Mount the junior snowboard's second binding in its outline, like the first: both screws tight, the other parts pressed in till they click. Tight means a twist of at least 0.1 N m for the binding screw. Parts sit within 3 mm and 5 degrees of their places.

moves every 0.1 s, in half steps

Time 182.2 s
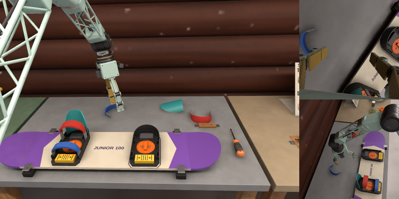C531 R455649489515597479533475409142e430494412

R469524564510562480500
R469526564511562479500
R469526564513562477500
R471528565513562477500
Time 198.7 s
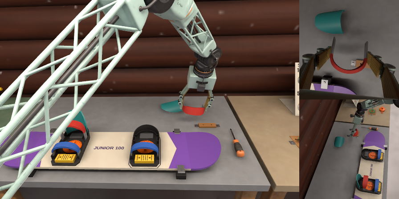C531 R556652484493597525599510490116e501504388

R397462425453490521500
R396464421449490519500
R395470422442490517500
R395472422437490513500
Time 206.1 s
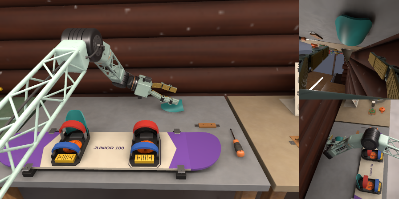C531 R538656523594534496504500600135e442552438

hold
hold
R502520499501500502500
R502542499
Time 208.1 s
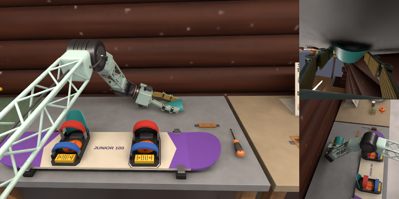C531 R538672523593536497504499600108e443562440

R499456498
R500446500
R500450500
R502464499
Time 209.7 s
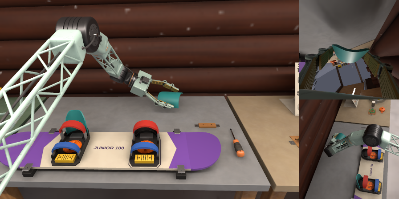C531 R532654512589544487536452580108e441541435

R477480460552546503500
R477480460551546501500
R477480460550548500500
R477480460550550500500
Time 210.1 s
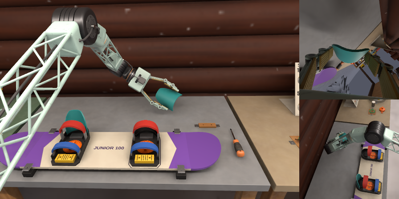C531 R528650504583551478555428542108e441534432

R477482460549550498500
R478484459548550496500
R478484459546552495500
R477484460544554494500
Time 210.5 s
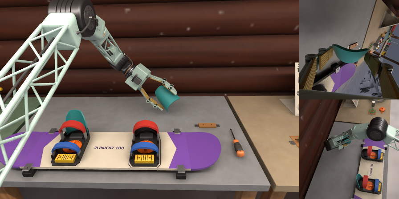C531 R524647497577557471560420500108e441526429

R477484460544554494500
R477484460542556493500
R477486460540556492500
R477486460540558492500
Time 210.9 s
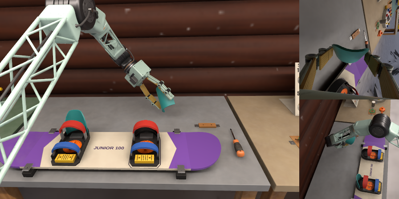C531 R518644488566565462544426449108e443520426

R476486458537558492500
R477488460536560490500
R476488463533560490500
R477490460531562488500
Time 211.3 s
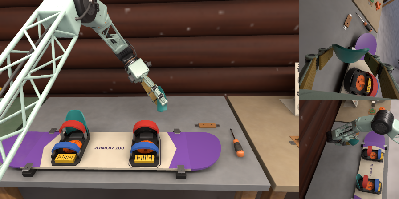C531 R514641480555571456511442420108e445514422

R476490458529562488500
R477490460527564487500
R477490460526564488500
R477490460523564487500
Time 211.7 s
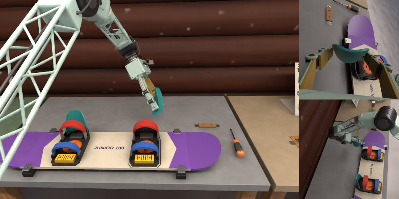C531 R509639471542576450468461414108e449509419

R477492460520564487500
R475492461519566485500
R477492460516566485500
R477492460513568485500
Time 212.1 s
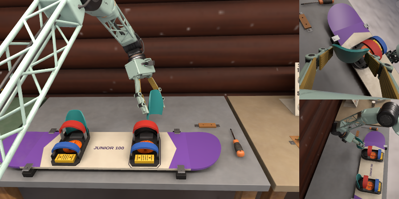C531 R504638464529579447434477429108e453505415

R477494460510568487500
R475494461507568487500
R477496460506568485500
R478498461503566485500
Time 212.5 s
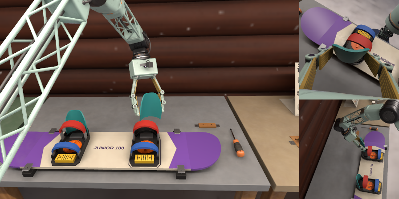C531 R499637455510582443404493472108e458501411

R480510467500558487500
R485524474497548490500
R491546484498528494500
R495558494499510498500
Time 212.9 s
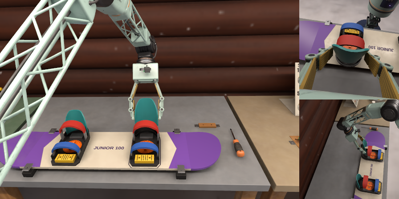C531 R496641449498581442400501505108e463503410

R499558498
R501548502
R501528502503500500500
hold
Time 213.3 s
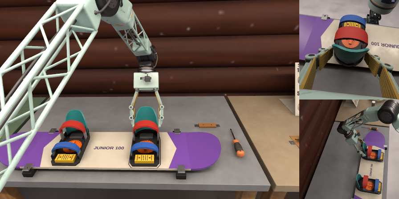C531 R496652449497581441400501506108e464509413

hold
hold
R500500500
R498502504
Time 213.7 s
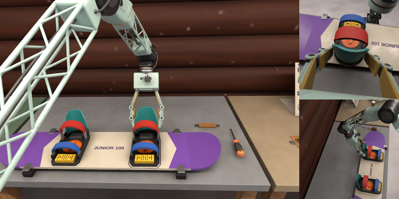C531 R496651449497581442400501506108e464508413

R499506511
R499512511
R499520506
R498520501
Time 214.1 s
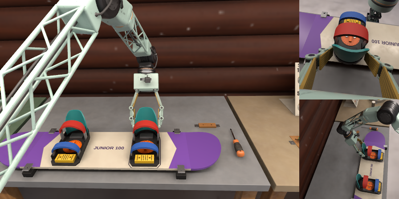C531 R496653451497581442400501506108e464511415

R500512500502500499500
R500504500
hold
hold
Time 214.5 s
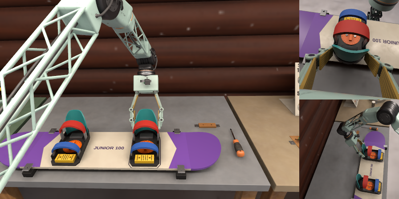C531 R496655451498582442400501506108e464511415

R501500502500500500516
hold
hold
R500498500
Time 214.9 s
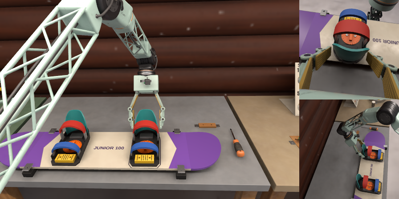C531 R496655451498582442400501506124e465512415

hold
hold
R500490500
R500468500
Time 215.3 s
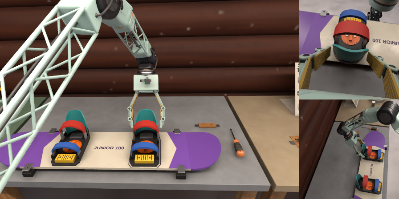C531 R496654451498582442400501506124e464511415

R500436500503500500500
R498406501506500501500
R500396503514500499500
R499408506527500499500
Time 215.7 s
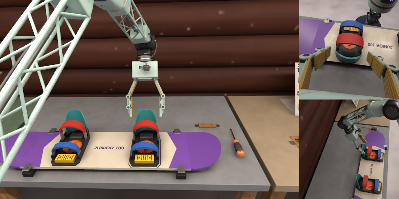C531 R495636451498586449400501505124e462498407

R502422506534500499460
R503440508542500498460
R500460510547500499460
R499476508550500500460
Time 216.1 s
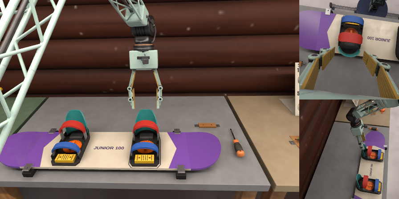C531 R496625453500597476400501505091e458476389

R500488510550500500460
R502498509540500500460
R501508504524500499460
R500516503510500500460
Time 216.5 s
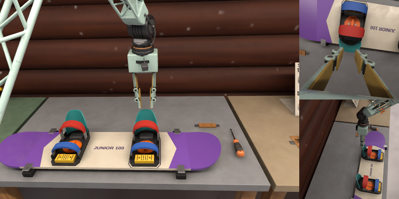C531 R496625454501600499400501505034e457464375

R500518500503500500471
R501516502501500502500
R500514500
hold
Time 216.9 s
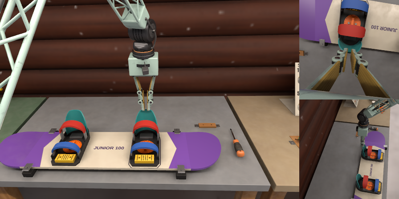C531 R496629454500600500400500505012e458465375

hold
hold
R501508502
R500514500
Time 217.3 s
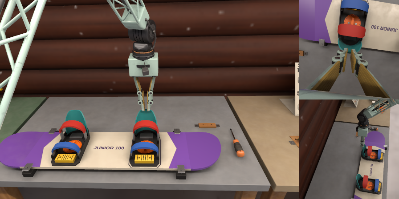C531 R496629454500600500400500505012e458465376

R500518500
R500520500
R500524500
R500530500
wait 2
R500522500
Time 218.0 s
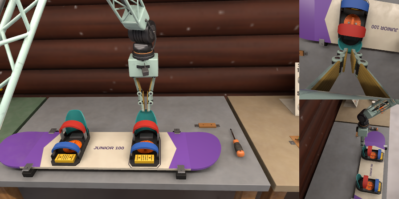C531 R496629454500600500400500505012e458465376

R500514500
R500506500
R500502500
R500500500
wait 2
R500482500500500500540
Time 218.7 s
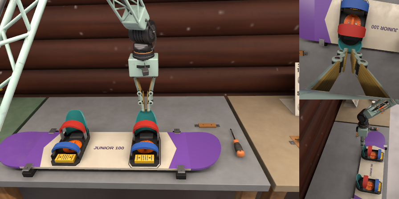C531 R496629454500600500400500505012e458465376

R500462500500500500540
R500430500500500500540
R500412500500500500540
R500400500500500500540
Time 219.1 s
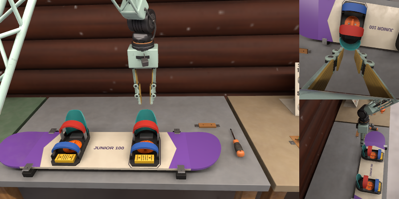C531 R496617454500600501400500505046e455460370

R499402498498500501540
R500424500498500501539
R500448500
R500474500
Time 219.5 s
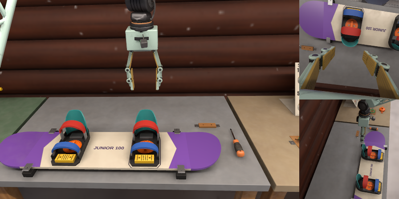C531 R496600454500600501400500505100e452454363

hold
hold
hold
R500500500
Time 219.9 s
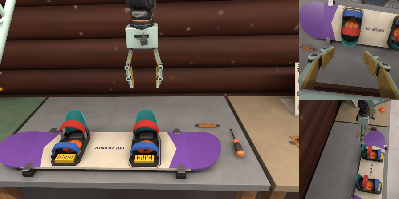C531 R496599454500600500400500505100e452454363

hold
hold
hold
hold
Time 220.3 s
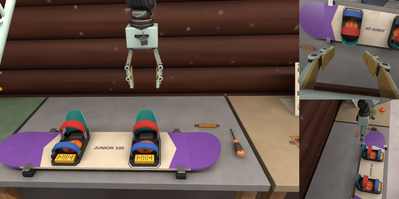C531 R496599454500600500400500505100e452454363

hold
hold
hold
hold
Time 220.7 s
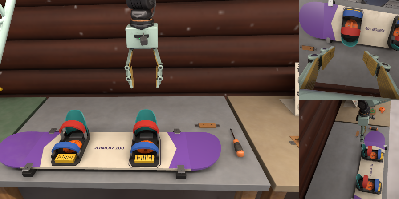C531 R496599454500600500400500505100e452454363

done
